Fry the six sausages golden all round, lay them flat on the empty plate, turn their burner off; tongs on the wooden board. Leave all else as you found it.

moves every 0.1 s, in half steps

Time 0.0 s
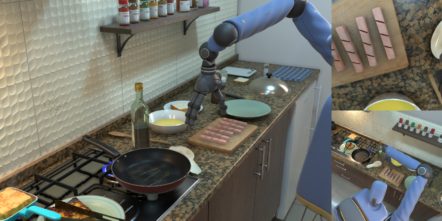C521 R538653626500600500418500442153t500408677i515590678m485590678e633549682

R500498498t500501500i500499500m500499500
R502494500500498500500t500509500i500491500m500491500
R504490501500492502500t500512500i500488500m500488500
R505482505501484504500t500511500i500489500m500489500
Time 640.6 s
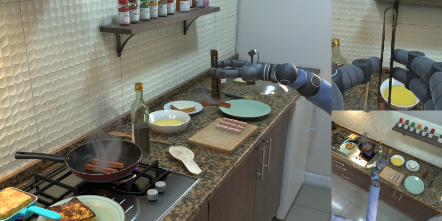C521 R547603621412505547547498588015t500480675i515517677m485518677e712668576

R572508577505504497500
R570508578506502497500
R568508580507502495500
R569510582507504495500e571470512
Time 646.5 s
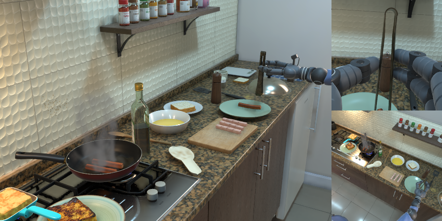C521 R613626717415497553553500585019t500478675i515518677m485520677e752649584

R478492469502498498500t500504499
R459490448503498494500
R443488430503498494500m500497499e493510493
R433484418505498495500e491512493
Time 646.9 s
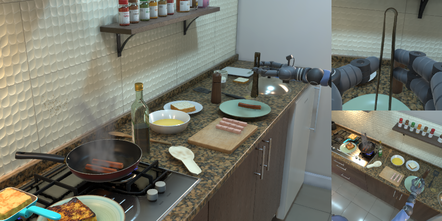C521 R603625705414499552552497586019t500478675i515518677m485520677e751651582

R431484416505498493500e487512494
R431486416505498493500t500505499e482514496
R429488411505498493500e480512497
R429486413505496493500e478510501
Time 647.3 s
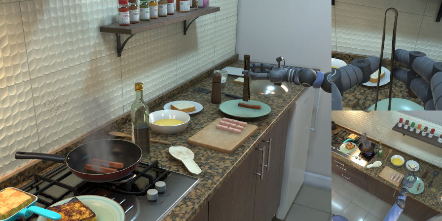C521 R588623687414502551551490586018t500479675i515518677m485520677e748654580

R429482415505496495500t500504499e475510503
R429486413503496494500e471510504
R429486413503498494500e467512502
R431484414501498496500e462516501
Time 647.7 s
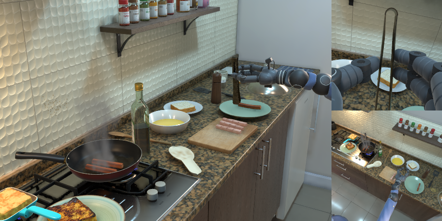C521 R572621668413504550549487586018t500479675i515518677m485520677e741657581

R431486414498496500500e456520498
R431486414498496502500e452522493
R431484414496496501500e447524491
R429484411494496503500t500503498e441526488
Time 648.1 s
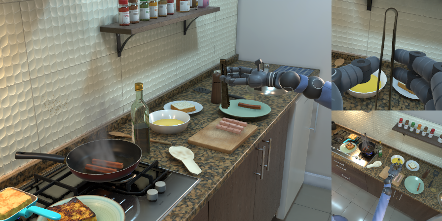C521 R557619650412505548547489588018t500479675i515518677m485520677e731662579

R429486411493496505500e439528486
R429484411493496505500e436528483
R431486414493496505500e432528480
R431486414494496503500t500504499e431528476
